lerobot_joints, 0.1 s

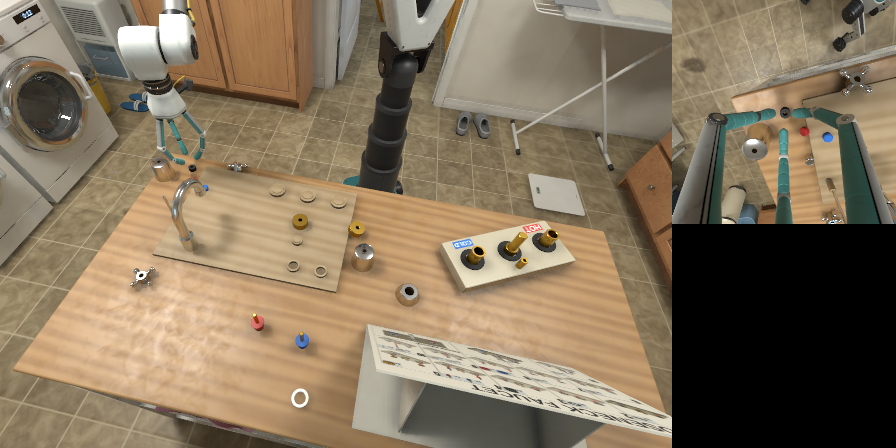R joints 79 130 -109 120 82 -62 -26, 94 -674 49, 1 0 -100, 96 27 0, 30, tips 0 -21 199, 18 11 199, -19 10 199. Torso joints 427. Base. Camera 864 -537 698, -54 23 -81, 32 95 5
{"j1.pos": 79.1, "j2.pos": 130.1, "j3.pos": -108.7, "j4.pos": 119.6, "j5.pos": 82.0, "j6.pos": -62.1, "j7.pos": -25.6, "grip.pos": 17, "thumb_x.pos": 0.0, "thumb_y.pos": -21.2, "thumb_z.pos": 199.3, "index_x.pos": 18.3, "index_y.pos": 10.6, "index_z.pos": 199.5, "middle_x.pos": -18.6, "middle_y.pos": 10.1, "middle_z.pos": 199.1, "t1.pos": 427.2, "forward.pos": 0.0, "left.pos": 0.0, "turn_left.pos": 0.0}

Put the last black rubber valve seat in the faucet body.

{"j1.pos": 79.4, "j2.pos": 129.2, "j3.pos": -110.3, "j4.pos": 118.9, "j5.pos": 81.2, "j6.pos": -60.9, "j7.pos": -25.1, "grip.pos": 17, "thumb_x.pos": 0.0, "thumb_y.pos": -21.2, "thumb_z.pos": 199.3, "index_x.pos": 18.8, "index_y.pos": 10.4, "index_z.pos": 199.4, "middle_x.pos": -18.7, "middle_y.pos": 10.3, "middle_z.pos": 199.0, "t1.pos": 427.2, "forward.pos": 0.1, "left.pos": 0.0, "turn_left.pos": 0.0}
